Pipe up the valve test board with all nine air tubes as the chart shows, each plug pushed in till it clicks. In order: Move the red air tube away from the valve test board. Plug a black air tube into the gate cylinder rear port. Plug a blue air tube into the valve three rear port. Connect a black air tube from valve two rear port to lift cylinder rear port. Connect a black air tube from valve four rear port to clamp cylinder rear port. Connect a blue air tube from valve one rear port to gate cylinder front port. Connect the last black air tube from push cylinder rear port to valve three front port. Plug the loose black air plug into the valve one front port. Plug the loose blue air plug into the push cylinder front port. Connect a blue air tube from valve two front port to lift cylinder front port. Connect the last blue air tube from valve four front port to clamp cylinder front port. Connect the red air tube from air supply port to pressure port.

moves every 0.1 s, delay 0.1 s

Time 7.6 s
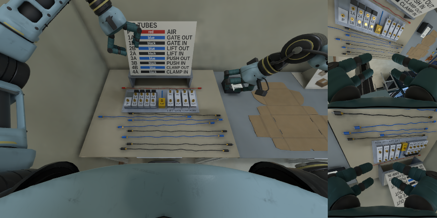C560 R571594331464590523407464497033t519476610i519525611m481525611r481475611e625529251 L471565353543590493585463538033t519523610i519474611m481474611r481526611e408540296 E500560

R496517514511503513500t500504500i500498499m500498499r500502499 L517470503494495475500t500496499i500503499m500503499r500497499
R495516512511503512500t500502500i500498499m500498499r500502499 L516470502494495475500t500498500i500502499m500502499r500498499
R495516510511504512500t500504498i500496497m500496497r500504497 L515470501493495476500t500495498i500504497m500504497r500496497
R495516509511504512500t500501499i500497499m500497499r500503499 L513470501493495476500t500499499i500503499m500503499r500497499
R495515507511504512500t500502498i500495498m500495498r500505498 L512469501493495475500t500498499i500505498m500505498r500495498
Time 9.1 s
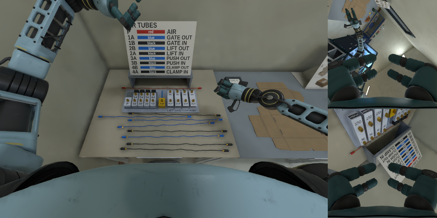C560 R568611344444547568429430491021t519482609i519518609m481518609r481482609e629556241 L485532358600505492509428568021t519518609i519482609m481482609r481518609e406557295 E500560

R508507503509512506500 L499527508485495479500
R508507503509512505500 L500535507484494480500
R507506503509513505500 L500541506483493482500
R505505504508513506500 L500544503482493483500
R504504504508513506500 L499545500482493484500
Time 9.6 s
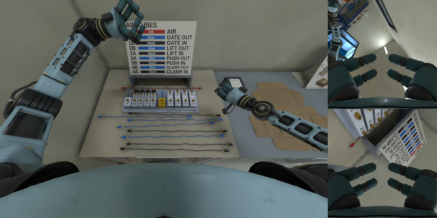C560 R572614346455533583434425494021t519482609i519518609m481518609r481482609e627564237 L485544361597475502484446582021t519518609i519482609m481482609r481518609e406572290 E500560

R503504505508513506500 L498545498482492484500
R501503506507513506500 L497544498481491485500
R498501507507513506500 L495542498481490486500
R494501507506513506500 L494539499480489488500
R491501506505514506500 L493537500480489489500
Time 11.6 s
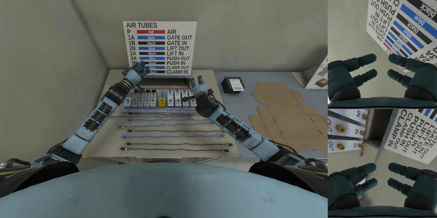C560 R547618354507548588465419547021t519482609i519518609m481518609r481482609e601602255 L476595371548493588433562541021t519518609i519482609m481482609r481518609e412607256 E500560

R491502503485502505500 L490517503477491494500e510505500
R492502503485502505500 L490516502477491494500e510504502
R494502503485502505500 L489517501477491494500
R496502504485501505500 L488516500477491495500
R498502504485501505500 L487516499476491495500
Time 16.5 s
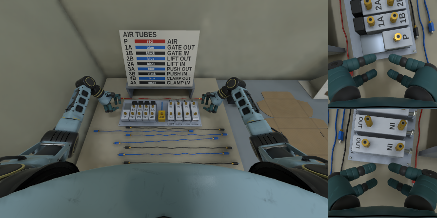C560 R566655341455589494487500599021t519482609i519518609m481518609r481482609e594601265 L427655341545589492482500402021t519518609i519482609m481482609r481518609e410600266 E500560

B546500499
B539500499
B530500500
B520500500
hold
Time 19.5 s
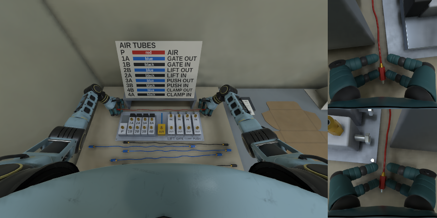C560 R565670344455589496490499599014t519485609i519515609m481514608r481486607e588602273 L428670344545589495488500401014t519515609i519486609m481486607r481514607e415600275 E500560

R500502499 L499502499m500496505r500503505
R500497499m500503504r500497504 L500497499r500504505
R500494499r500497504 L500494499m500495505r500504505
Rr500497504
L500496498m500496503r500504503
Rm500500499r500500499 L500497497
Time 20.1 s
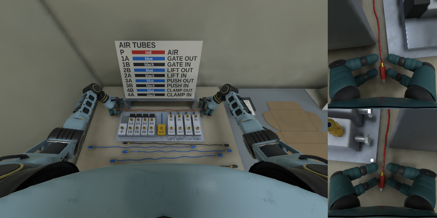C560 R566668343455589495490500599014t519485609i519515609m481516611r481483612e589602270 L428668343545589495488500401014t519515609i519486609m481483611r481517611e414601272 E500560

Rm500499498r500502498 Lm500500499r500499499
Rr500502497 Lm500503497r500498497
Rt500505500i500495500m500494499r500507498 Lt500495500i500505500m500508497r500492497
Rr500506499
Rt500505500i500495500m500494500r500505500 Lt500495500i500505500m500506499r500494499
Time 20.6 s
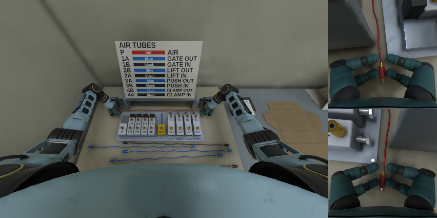C560 R566668343454589495490500599009t519488609i519513609m481513610r481487609e589602271 L428668343546589494488500401009t519513609i519488609m481486610r481514610e414601272 E500560

Rt500505500i500495500m500495500r500505500 Lt500495500i500505500m500505499r500495499
Rt500505500i500495500m500500499r500500499 Lt500495500i500505500m500503500r500497500
Rt500505500i500495500m500500499r500499499 Lt500495500i500505500m500500499r500500499
Rt500501499i500498499m500496498r500503498 Lt500499498i500503497m500505496r500495496
Rt500500498i500498497m500494497r500505497 Lt500499497i500504496m500507495r500494495
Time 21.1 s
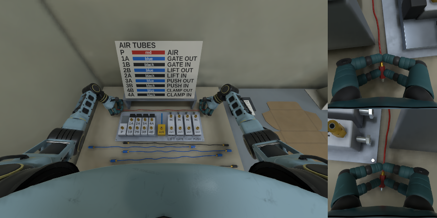C560 R566668343454589495490500599000t519494610i519507610m481511610r481489609e589602271 L428668343546589494488500401000t519506610i519493610m481489609r481510609e414601272 E500560

Ri500499497m500496498r500504498 Lt500501498i500500498m500503498r500497498
Rt500500499i500499498
hold
hold
R500493499 L500494499t500495497i500507495m500510493r500490493
R500485499 L500485499t500491493i500513489m500516487r500485487
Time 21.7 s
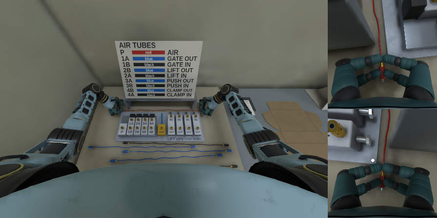C560 R566668343454589495490500599000t519493608i519507608m481510610r481490609e589602271 L428668343546589494488500401000t519507608i519493608m481490609r481510609e414601272 E500560

R500467499 L500467499i500513489m500516486r500484486
R500452498 L500452498t500496497i500507494m500513491r500488491
R500441497 L500441497t500500499i500502498m500508495r500492495
R500439495 L501439495t500503501i500497501m500502499r500497498
R499447494 L501447493t500503501i500497501m500501499r500497498
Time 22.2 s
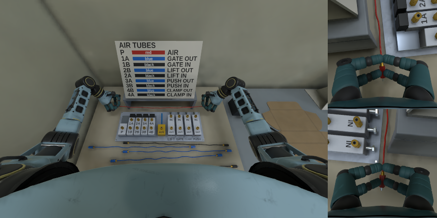C560 R566652343455589496490500599000t519493608i519507608m481510610r481490609e593601268 L428652342545589495489500401000t519507607i519495607m481491608r481510610e411601269 E500560

R498459493 L502459492t500502501
R499475494 L501475493t500499500i500502499m500504497r500495496
Lt500494496i500509493m500511492r500488491
Lt500490492i500514487m500516485r500483484
R500499499 L500499499500500500500t500492494i500511491m500515487r500484486
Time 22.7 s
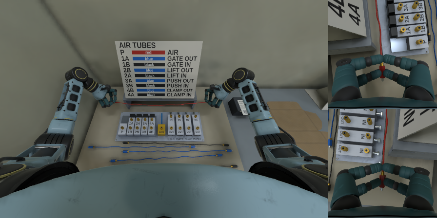C560 R565639341455589496490500599000t519493608i519507608m481510610r481490609e597599267 L428639340546589495488500401000t519507606i519495606m481491609r481509609e407600267 E500560

Lt500497497i500505496m500511491r500488490
Lt500501500i500500499m500507495r500492494
Lt500504503i500495503m500502499r500497498
Lt500503502r500498498 B497500500
B487500500
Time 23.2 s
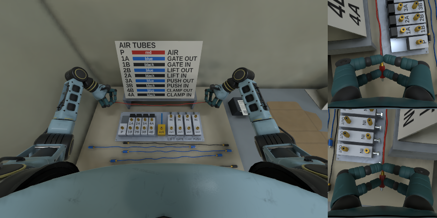C560 R565639341454589495490500599000t519493608i519507608m481510610r481490609e597599267 L428639340545589495488500401000t519509607i519493606m481491609r481509609e407600267 E500560

Lt500496497i500505496m500508494r500492493 B472500500
Lt500491493i500512490m500514488r500486488 B458500500
Lt500490492i500514487m500517485r500483484 B447500500
Lt500494495i500509492m500515486r500484486 B440500500
Lt500498499i500504497m500511491r500488491 B436500501
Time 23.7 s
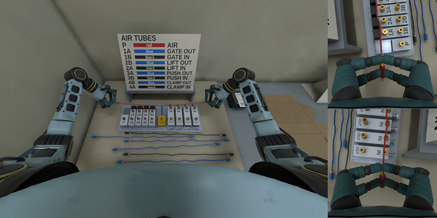C560 R565638340454589495490500599000t519493608i519507608m481510610r481490609e597599269 L428639339545589495488500401000t519506605i519496604m481491609r481509609e407600269 E500560

Lt500501501i500500501m500507495r500493495 B438500501
Lt500504503i500495503m500502498r500497498 B443500500
Lt500504502i500495503m500502499r500498498 B452500500
B464500500
Lt500497497i500505496m500508494r500492493 B478500500
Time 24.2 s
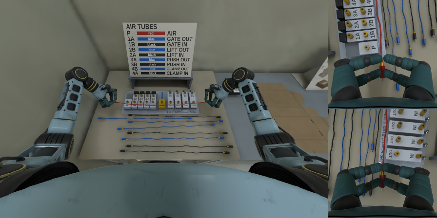C560 R565639342454589495490500599000t519493608i519507608m481510610r481490609e596599271 L428639341546589495489500401003t519510608i519491607m481491609r481509609e408600271 E500560

Lt500491493i500512490m500514488r500486488
Lt500489492i500514488m500517485r500483485
L500501502t500493496i500510493m500516486r500484486
Lt500497499i500505497m500512490r500488490
Lt500501501i500500501m500508494r500492494
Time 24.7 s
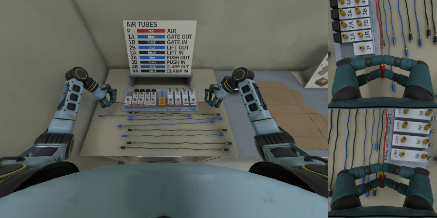C560 R565639341454589495490500599000t519493608i519507608m481510610r481490609e596599267 L428639340546589495488500401000t519506605i519496604m481491609r481509609e408599266 E500560

Lt500504502i500496502m500503497r500496497
Lt500504502i500494503m500502499r500498499
hold
Lt500498498i500503498m500507495r500493495
Lt500492494i500511491m500513489r500487489
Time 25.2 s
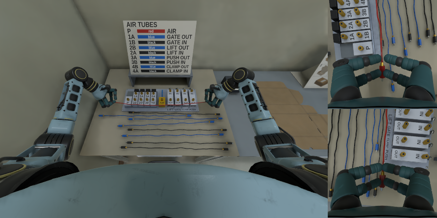C560 R565639341454589495490500599000t519493608i519507608m481510610r481490609e596599267 L428639340546589495488500401004t519510608i519490607m481491609r481509609e407600267 E500560

Lt500489492i500515487m500517485r500483485
Lt500493496i500510492m500516486
Lt500497499i500505497m500512490r500487490
R500500496 L500500496t500501501i500500501m500508494r500492494
R500500489 L500500488500499500500t500504503i500496503m500503498r500496498e491499489
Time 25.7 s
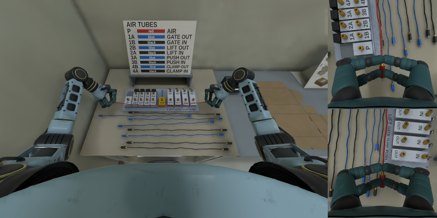C560 R565639341454589495490500599000t519493608i519507608m481510610r481490609e597599267 L428639340546589495488500401000t519506606i519495604m481491609r481509609e407600267 E500560

R501500474500501500500 L501500474500498500500t500504502i500495503m500502499r500498498e484502474
R502500456500502500500 L501500454500496500500
R502502441500503500500 L501501439500495500500t500497498i500503497m500507494r500492494
R503504433500503500500 L502504430500495500500t500492494i500511491m500514489r500486489
R503508431500503500500 L502508429500495499500t500490492i500515488m500517485r500483485
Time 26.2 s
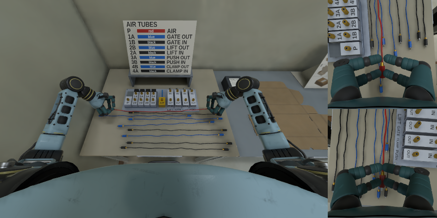C560 R566639326455589497492499600000t519493608i519507608m481510610r481490609e601601255 L429639325545589498493501400000t519508607i519493606m481491609r481509609e402601253 E500560

R502513433499503501500 L502513430499495499500t500494495i500510492m500516486r500484486
R502521437499503501500 L502520434499495499500t500497498i500504497m500512490r500488490
R502531443e496495441 L501530439499496499500t500501501i500499501m500507495r500492494
R502542453499502500500 L501541449499497500500t500504503i500495504m500503498r500497498
R501553467 L500553464499498500500i500494503m500502498r500498498e517501465
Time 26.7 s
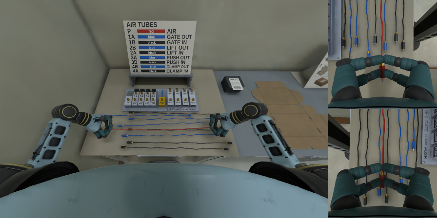C560 R567647301454589499497499600000t519493608i519507608m481510610r481490609e605601228 L429647299546589501501501400000t519508606i519495605m481491609r481509609e401602224 E500560

R501555480 L500556478i500496502
R501547491 L500549489499499500500t500497498i500504497m500507495r500492494
R501533497 L500534496t500492494i500512491m500513489r500486489
R500519499 L500520499t500490492i500515488m500517485r500483484
R500510499 Lt500493495i500510493m500516487r500484486
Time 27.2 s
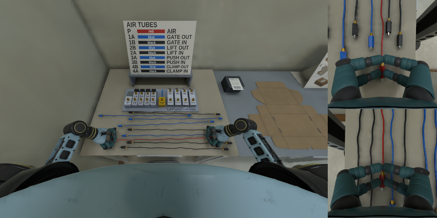C560 R567667294454589499498500600000t519493608i519507608m481510610r481490609e600602220 L429667291547588501502500400000t519507605i519496604m481491609r481509609e406603215 E500560

L500504499t500497498i500504497m500512491r500488490
Lt500501501i500499501m500507495r500492494
Lt500504502i500495503m500503498r500497497
Lt500504502i500494503m500502499r500498498
Rr500504498
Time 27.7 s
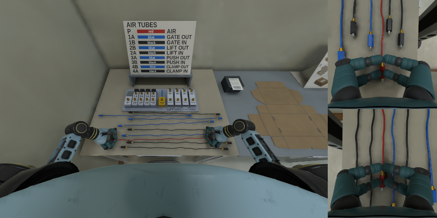C560 R567668294454589499498500600000t519493608i519507608m481510610r481490609e600603221 L429668291546589501502500400000t519509607i519493606m481491607r481510609e406603216 E500560

Lt500499500i500501500m500504499r500495498
Rt500498500i500502500m500499498r500501499 Lt500500499i500501500m500501499r500497498
Rt500493501i500507501m500504499r500496500 Lt500505501i500494501m500496501r500503500
Rt500489501i500510501m500508500r500492500 Lt500510502i500489503m500491502r500508501
Ri500509501m500508500r500492500 Lm500491503r500510502
Li500494501m500491502
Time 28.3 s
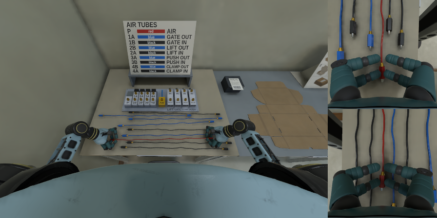C560 R567668294454589499498500600010t519487609i519513609m481513609r481487609e600603221 L429668291546589501502500400012t519515608i519487608m481488607r481512608e407603216 E500560

Ri500503500 Lt500501500m500496500r500503500
Lm500499500r500501500
hold
Lt500499500i500501500
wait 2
R500498499 L500498499
R500488499 L500488500
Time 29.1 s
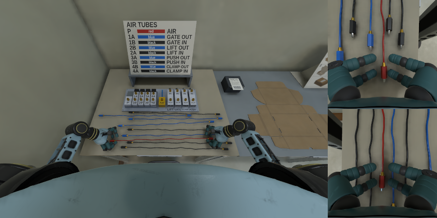C560 R567668294454589499498500600021t519482609i519518609m481519609r481481609e600603221 L429668291546589501502500400021t519518609i519482609m481481609r481519609e407603216 E500560

R501477501500500499500 L499476502500500502500
R507471515500500495500 L490471515500501507500
R514474531500500489500 L479474531500501513500
R521482546500501485500 L469483546500502517500
R525490554500501482500 L465491554500502519500
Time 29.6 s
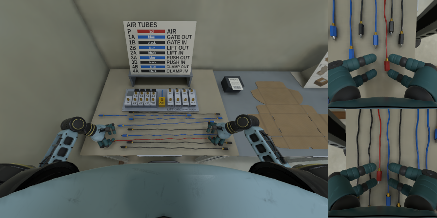C560 R569660299459591499498500600021t519482609i519518609m481519609r481481609e602602224 L427660296540592501502500400021t519518609i519482609m481481609r481519609e404602219 E500560

R527496557500502481500 L463496556500502519500
R527497557500503481500 L462497555500502519500
R527498556501503482500 L462498554501501518500
R526499555501503482500 L463499553501501517500
R523502547501503484500 L468501546502501514500
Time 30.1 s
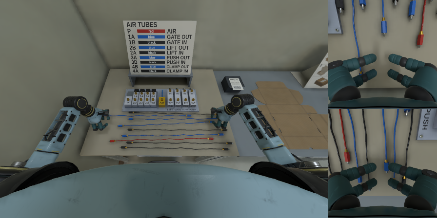C560 R580658321483599499501501600021t519482609i519518609m481519609r481481609e603602246 L411658317515599499499499400021t519518609i519482609m481481609r481519609e398601241 E500560

R518504536501502487500 L476503536501500511500
R511504521501501492500 L485503521501500508500
hold
hold
hold
